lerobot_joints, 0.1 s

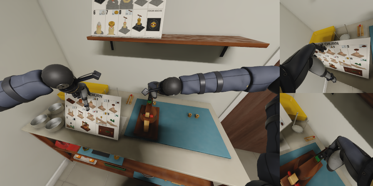R joints 116 48 -117 123 48 -58 83, 552 -144 277, 23 3 -97, 96 15 23, 0, tips 21 43 81, 18 46 124, 6 44 75, -10 40 66, -23 38 60. L joints 98 51 -83 119 64 -94 81, 521 200 316, 0 0 -100, -96 -26 0, 96, tips 15 13 123, 24 -106 124, 6 -106 125, -10 -40 66, -21 -39 59. Torso joints 706. Base. Camera 135 -13 648, 77 -12 -63, -15 -99 0
{"right_j1.pos": 115.5, "right_j2.pos": 47.6, "right_j3.pos": -116.7, "right_j4.pos": 122.8, "right_j5.pos": 48.3, "right_j6.pos": -58.2, "right_j7.pos": 82.9, "right_grip.pos": 0, "right_thumb_x.pos": 21.2, "right_thumb_y.pos": 43.5, "right_thumb_z.pos": 80.7, "right_index_x.pos": 17.6, "right_index_y.pos": 45.9, "right_index_z.pos": 123.9, "right_middle_x.pos": 6.3, "right_middle_y.pos": 43.8, "right_middle_z.pos": 74.7, "right_ring_x.pos": -10.2, "right_ring_y.pos": 39.9, "right_ring_z.pos": 66.5, "right_little_x.pos": -22.7, "right_little_y.pos": 38.4, "right_little_z.pos": 59.8, "left_j1.pos": 98.3, "left_j2.pos": 50.7, "left_j3.pos": -83.4, "left_j4.pos": 119.2, "left_j5.pos": 64.2, "left_j6.pos": -93.8, "left_j7.pos": 80.9, "left_grip.pos": 100, "left_thumb_x.pos": 14.8, "left_thumb_y.pos": 12.7, "left_thumb_z.pos": 122.8, "left_index_x.pos": 23.9, "left_index_y.pos": -106.1, "left_index_z.pos": 124.0, "left_middle_x.pos": 6.5, "left_middle_y.pos": -106.2, "left_middle_z.pos": 125.3, "left_ring_x.pos": -9.9, "left_ring_y.pos": -40.2, "left_ring_z.pos": 66.0, "left_little_x.pos": -21.4, "left_little_y.pos": -38.7, "left_little_z.pos": 59.4, "t1.pos": 705.5, "forward.pos": 0.0, "left.pos": 0.0, "turn_left.pos": 0.0}

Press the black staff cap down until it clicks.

{"right_j1.pos": 114.4, "right_j2.pos": 47.6, "right_j3.pos": -116.9, "right_j4.pos": 122.8, "right_j5.pos": 46.9, "right_j6.pos": -58.0, "right_j7.pos": 83.6, "right_grip.pos": 0, "right_thumb_x.pos": 21.0, "right_thumb_y.pos": 44.2, "right_thumb_z.pos": 79.9, "right_index_x.pos": 17.6, "right_index_y.pos": 47.5, "right_index_z.pos": 124.7, "right_middle_x.pos": 5.9, "right_middle_y.pos": 44.2, "right_middle_z.pos": 74.7, "right_ring_x.pos": -10.2, "right_ring_y.pos": 39.9, "right_ring_z.pos": 66.4, "right_little_x.pos": -22.2, "right_little_y.pos": 38.7, "right_little_z.pos": 60.3, "left_j1.pos": 98.3, "left_j2.pos": 50.7, "left_j3.pos": -83.4, "left_j4.pos": 119.2, "left_j5.pos": 64.2, "left_j6.pos": -93.8, "left_j7.pos": 80.9, "left_grip.pos": 100, "left_thumb_x.pos": 14.9, "left_thumb_y.pos": 12.6, "left_thumb_z.pos": 122.8, "left_index_x.pos": 23.8, "left_index_y.pos": -105.4, "left_index_z.pos": 123.9, "left_middle_x.pos": 6.4, "left_middle_y.pos": -106.4, "left_middle_z.pos": 125.3, "left_ring_x.pos": -9.8, "left_ring_y.pos": -40.4, "left_ring_z.pos": 66.5, "left_little_x.pos": -21.2, "left_little_y.pos": -38.6, "left_little_z.pos": 59.3, "t1.pos": 705.5, "forward.pos": 0.0, "left.pos": 0.0, "turn_left.pos": 0.0}
